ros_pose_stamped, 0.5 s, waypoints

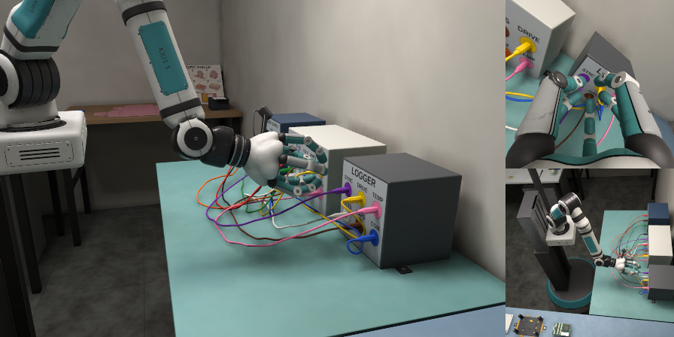R 598 -332 156, 94 -12 -31, -22 -93 -29, 31, tips 0 -23 147, 24 -8 147, 14 19 147, -14 19 146, -22 -8 146. Base. Camera 217 -1003 393, 33 90 -29, 94 -35 -1
pose: {position: {x: 0.5984, y: -0.3319, z: 0.1557}, orientation: {x: -0.789, y: 0.176, z: -0.586, w: 0.053}}
gripper: {position: 0.0306}
thumb: {thumb_x: 0.0000, thumb_y: -0.0234, thumb_z: 0.1467}
index: {index_x: 0.0236, index_y: -0.0076, index_z: 0.1471}
middle: {middle_x: 0.0136, middle_y: 0.0189, middle_z: 0.1466}
ring: {ring_x: -0.0135, ring_y: 0.0189, ring_z: 0.1461}
little: {little_x: -0.0219, little_y: -0.0078, little_z: 0.1463}
base: {forward: 0.0000, left: 0.0000, turn_left: 0.000}

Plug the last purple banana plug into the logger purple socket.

pose: {position: {x: 0.5129, y: -0.3226, z: 0.2223}, orientation: {x: -0.804, y: 0.221, z: -0.552, w: -0.013}}
gripper: {position: 0.0314}
thumb: {thumb_x: 0.0000, thumb_y: -0.0243, thumb_z: 0.1466}
index: {index_x: 0.0232, index_y: -0.0076, index_z: 0.1471}
middle: {middle_x: 0.0139, middle_y: 0.0191, middle_z: 0.1468}
ring: {ring_x: -0.0134, ring_y: 0.0185, ring_z: 0.1461}
little: {little_x: -0.0215, little_y: -0.0076, little_z: 0.1460}
base: {forward: -0.0001, left: 0.0000, turn_left: 0.000}
